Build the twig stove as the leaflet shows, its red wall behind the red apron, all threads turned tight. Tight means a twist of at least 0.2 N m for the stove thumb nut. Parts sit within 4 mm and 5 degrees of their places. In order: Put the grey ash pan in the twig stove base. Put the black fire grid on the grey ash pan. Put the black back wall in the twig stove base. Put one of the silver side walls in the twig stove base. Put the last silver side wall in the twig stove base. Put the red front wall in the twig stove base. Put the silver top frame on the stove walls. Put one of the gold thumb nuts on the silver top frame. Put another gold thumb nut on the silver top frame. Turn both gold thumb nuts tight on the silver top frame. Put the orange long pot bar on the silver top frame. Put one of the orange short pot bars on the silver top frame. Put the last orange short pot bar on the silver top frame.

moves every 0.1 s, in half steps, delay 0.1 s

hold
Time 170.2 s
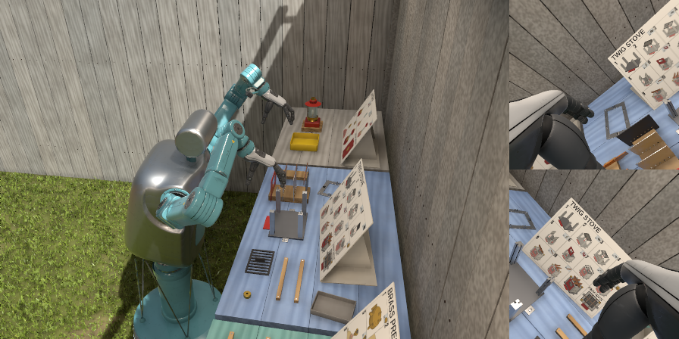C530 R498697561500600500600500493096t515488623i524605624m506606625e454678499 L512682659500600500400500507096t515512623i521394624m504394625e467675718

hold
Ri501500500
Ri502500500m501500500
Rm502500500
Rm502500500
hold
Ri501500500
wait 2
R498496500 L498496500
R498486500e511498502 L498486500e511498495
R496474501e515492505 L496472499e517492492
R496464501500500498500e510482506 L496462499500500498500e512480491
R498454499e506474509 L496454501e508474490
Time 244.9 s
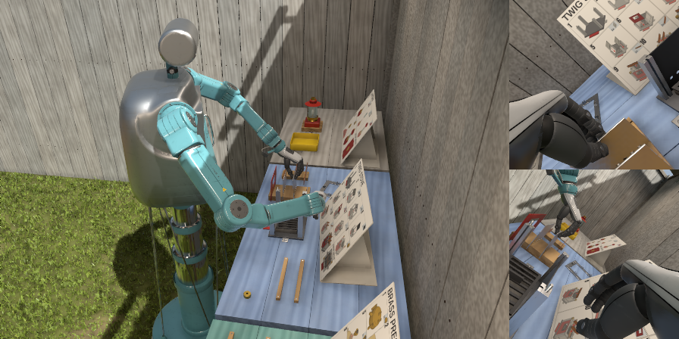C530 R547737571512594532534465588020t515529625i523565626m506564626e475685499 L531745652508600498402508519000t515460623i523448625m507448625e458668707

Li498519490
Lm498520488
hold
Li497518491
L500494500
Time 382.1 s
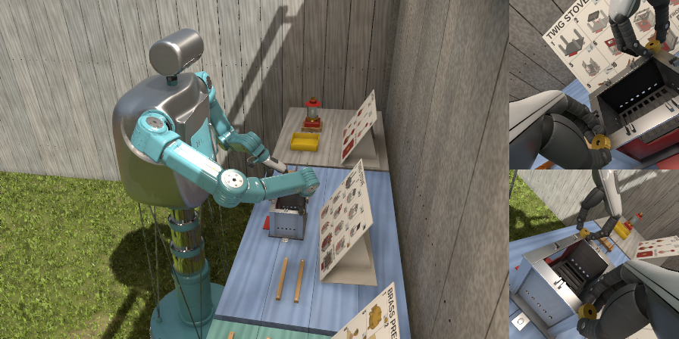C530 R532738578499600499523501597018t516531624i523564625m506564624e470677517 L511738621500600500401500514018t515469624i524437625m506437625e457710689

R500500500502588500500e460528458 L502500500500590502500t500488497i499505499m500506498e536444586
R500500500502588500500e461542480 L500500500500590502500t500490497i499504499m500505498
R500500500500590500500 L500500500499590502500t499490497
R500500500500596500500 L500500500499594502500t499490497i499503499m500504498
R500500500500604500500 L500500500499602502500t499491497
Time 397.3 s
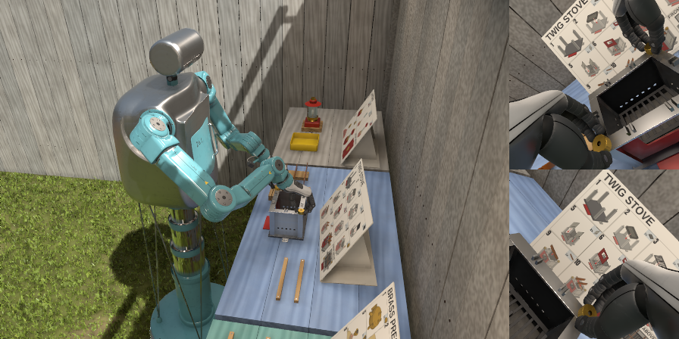C530 R532738578500600502600500496017t519531624i523563625m506564625e462690519 L511738621500600500400500499021t515472624i524436625m507436625e458711685

Lt501494498i500502499m500501499
Rt495510497m501496499 Lt502477493i499510496m499508496
Rt495509497i500496498m501497499 Lt504464484i497517493m499515492
Rt495508498i500496499 Lt505461481i497520492m499518491
Rt494507498i500497499m500497499 L502498500500502500500
Rt494509497i499496499 L501498498500512500500m499518491
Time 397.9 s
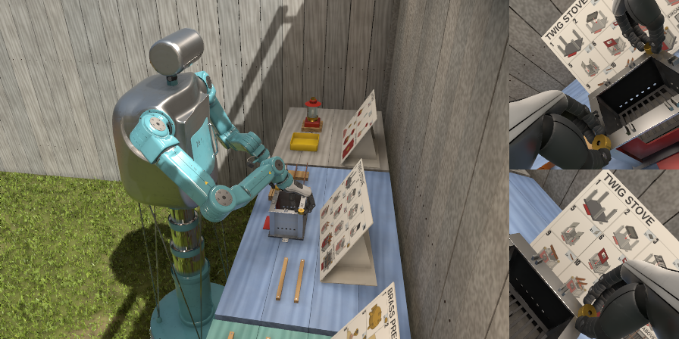C530 R532738578500600502600500496018t518531624i524563625m507565625e462690519 L511738621500600501400500499016t516469623i525438625m507437624e458710685

Rt494508497 L501498498500524500500
Ri499497499 L501498498500532500500
Rt495509497i499496499m500496499 L501498496498534500500
Rt495512496i499495498m500495498 L499498496498526500500
Rt495514496i499494499m500494498 L499498494498518500500
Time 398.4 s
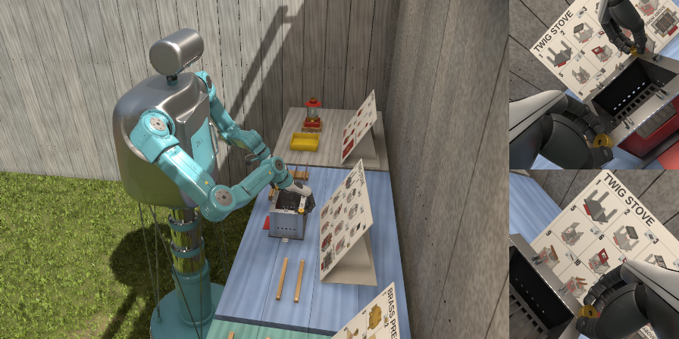C530 R532738578500600502600500496018t517531624i524563625m506565625e462690519 L511738622500600501402500521016t519469624i526438625m508438624e460707693

Ri499494498 L499498494500514500500
L499498494500514500500t499462481m497517492
Rt495513496i500495498 L499498494498514500500
Rt494511496i500496499m500495498 L499498496498514500500
Rt494510497 L502500500500512500500
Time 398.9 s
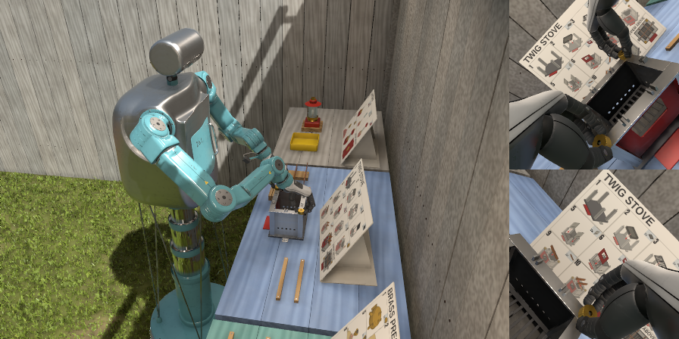C530 R532738578500600502600500496017t517532624i524563625m506565625e462690519 L511738621500600500405500532014t518468623i526439625m503438624e460706695

Rt494509497i499497499 L504500499500512500500m502518491
L504500499500512500500
Rm500495498 L502500500500512500500
L501498498500512500500t498463481
Rt494511496i499496499 L501498498500512502500
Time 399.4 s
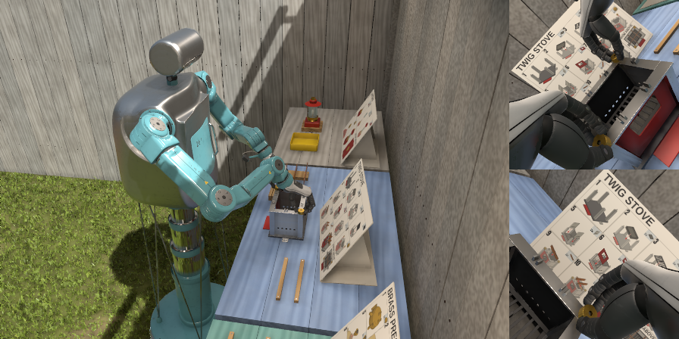C530 R532738578500600502600500496017t517531624i524563625m506565625e462690519 L511738621501600501409500542014t520468623i526439625m504439624e461704698

L501500498500512502500
Rt494512496m500494498 L501500498500512500500
Rt494513496i499495499m500493498 L501500498498512500500t496463481m501517491
Rt494514495i499494498 L501500498498512500500
L501500496500514500500
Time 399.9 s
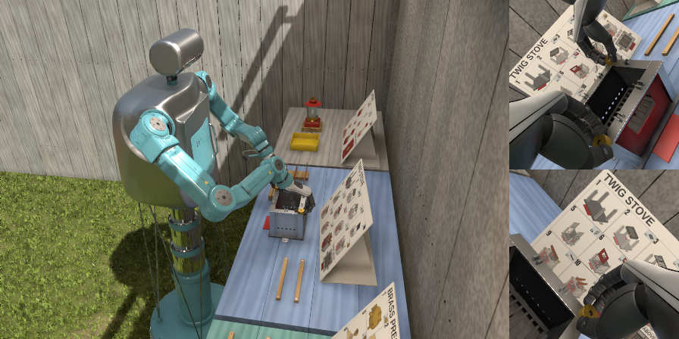C530 R532738578501600502600500496017t517532624i523563625m506565625e462690519 L511738621501600500414500550014t520468623i526439625m504439624e462702700

Rt494513496i500495499 L501498496500514500500
R500500498500500500500 L500500498500500500500t495463481i494520491
hold
hold
Lt494463481
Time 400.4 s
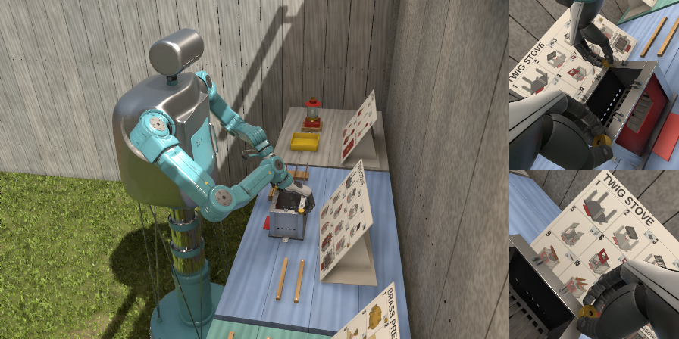C530 R532738579501600502600499496017t516532624i524562625m506565625e462690519 L511738621501600501415501552015t519468623i524438625m504439624e463702701

L502500500
Rt494512496i499496499 Lt496465483i496520492
Rt497506499i499498500m500497499 Lt496482494i498510497m501508497
Rt500499500i500500499m500500501 Lt501500500i501500500m501500500
Ri500501500m500501500 Lt500501500i500499500m500499500
Rt500499500i500502500m500502500 Lt500501500i500498500m500498500
Rt499498499i500502500m500502499 Lt499501500i499498500m499498500
Rt499497500i500503500m500503500 Lt499502500i500497500m500497500
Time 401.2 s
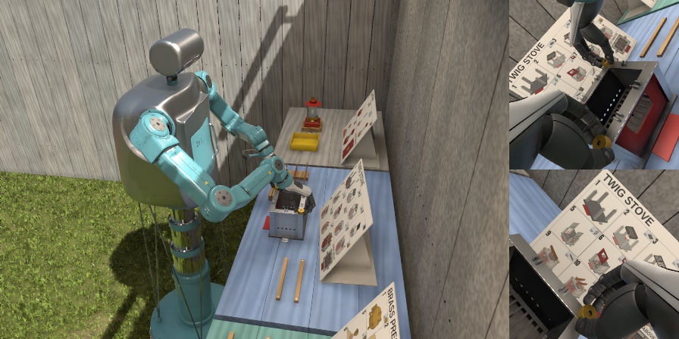C530 R532738578501600502600499496022t517529624i524565625m506567625e462690519 L511738621501600501415500553021t520471624i524435625m504436625e463702701

Rt499494500i500506500m500504500 Lt497507500i500493500m501493500
Rt499495500m500502500 Lt496507500i500495500m502495500
Rm500501500 Lt497504500i500498500
hold
Lt499499500m501499500
hold
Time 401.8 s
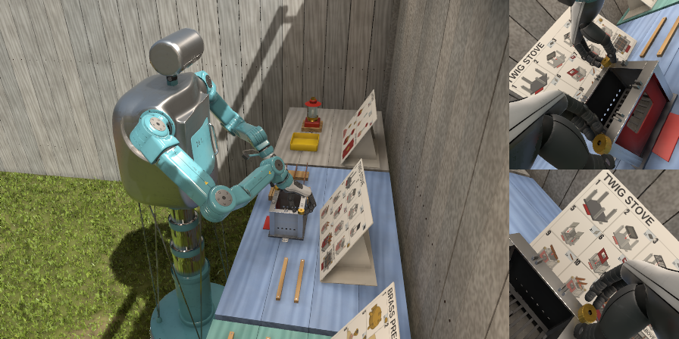C530 R532738578501600502600500496032t516523624i524571625m506570625e462690519 L511738621501600501415500553032t515477624i524430625m506430625e463702701

hold
R500474500 L500478500
R499450496500498498500 L501454496500498500500
R497438476501492494500 L510442479500492500500
R493444452502484489500 L519444459500484500500
R489462433504476483500 L532464433500476500500
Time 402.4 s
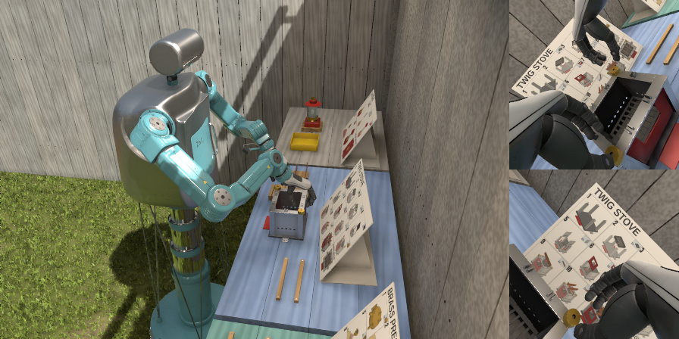C530 R531726573505600502600495502032t516523624i524571625m506570625e461686512 L514727617501600500412501548032t515477624i524430625m506430625e468702694

R486482421505472478500e439478405 L540486417500470502500
R485492417503470479500e429472407 L543496410500466502500
R485494419503470479500e427466416 L543498410500466500500
R486494423503472479500 L543500410500466498500
R485494425504474481500 L543500410500466498500
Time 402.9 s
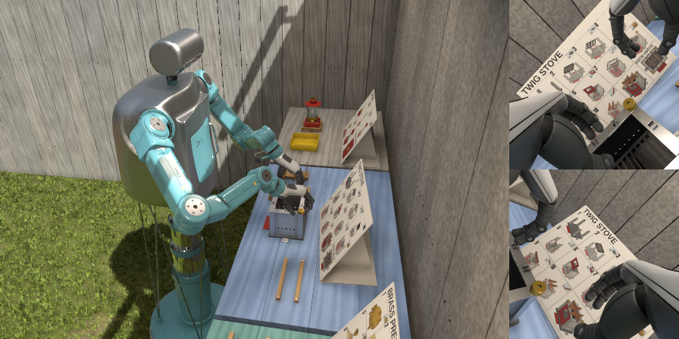C530 R528723552524597509593475528032t516523624i524571625m506570625e442678489 L525725594499600501402499519032t515477624i524430625m506430625e477703662

R490492439504478483500 L539504419500470498500
R492496457504484489500 L532512433500474498500e518470426
R497498478501492494500 L523524456500482498500e520472463
L513534476498490499500e518482488
R500500500500500500500 L506538490e511490504
